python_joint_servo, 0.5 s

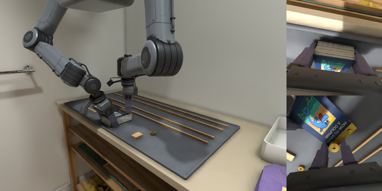R joints -10 20 -69 106 26 -84 83, 140 -15 65, 0 0 -100, 63 78 0, 33. L joints -34 10 -69 90 62 -32 11, 44 11 23, 39 -1 -92, 2 100 0, 84. Torso joints 623. Base. Camera -378 -634 372, 68 68 -28, 71 -71 1
right.servo_j([-0.178, 0.341, -1.203, 1.857, 0.460, -1.470, 1.444])
right.gripper.move(0.033)
left.servo_j([-0.594, 0.181, -1.212, 1.578, 1.086, -0.566, 0.196])
left.gripper.move(0.084)
torso.move(0.623)
base.move(0.000, 0.000, 0.000)

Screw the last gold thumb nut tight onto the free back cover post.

right.servo_j([-0.259, 0.384, -0.981, 1.978, 0.220, -1.520, 1.032])
right.gripper.move(0.060)
left.servo_j([-0.595, 0.180, -1.212, 1.577, 1.088, -0.565, 0.197])
left.gripper.move(0.071)
